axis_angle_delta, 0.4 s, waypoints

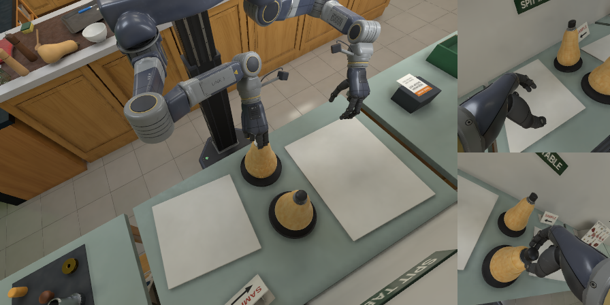R 416 -1 246, 0 0 -100, 94 -34 0, 35, tips 15 22 124, 23 71 125, 6 72 126, -10 42 60, -22 40 54. L 440 309 217, -7 -35 -93, -98 18 0, 70, tips 15 -5 124, 24 -89 125, 6 -89 125, -10 -40 66, -21 -39 60. Base. Camera 757 -198 866, -48 11 -87, 45 88 -14

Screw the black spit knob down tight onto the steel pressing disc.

right position: 0.0 -0.1 0.0; rotation: 0.00 0.01 1.00 36.1; gripper: 3.5; thumb: 0.0 0.0 0.0; index: 0.0 0.0 0.0; middle: 0.1 0.0 -0.1; ring: 0.0 0.0 0.4; little: 0.1 -0.2 0.5
left position: 0.0 -0.1 0.0; gripper: 7.0; thumb: 0.0 0.0 0.0; index: 0.0 0.1 0.0; ring: 0.0 0.0 0.0; little: 0.0 -0.1 0.0
base: 0.0 0.0 0.0
